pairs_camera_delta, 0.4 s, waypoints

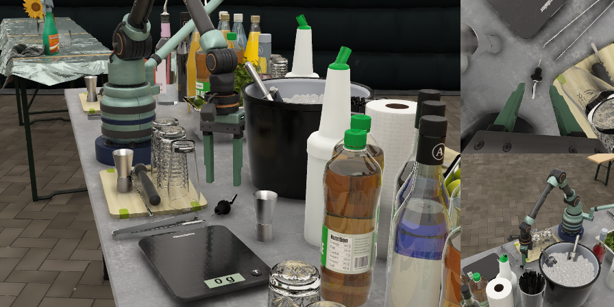R -13 49 1215, 1 96 28, -92 -10 38, 47. Camera 497, 1 -95 -31

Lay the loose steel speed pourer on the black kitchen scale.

position x=+1 y=+40 z=+8 rotation rx=+0.0 ry=+0.5 rz=+0.1
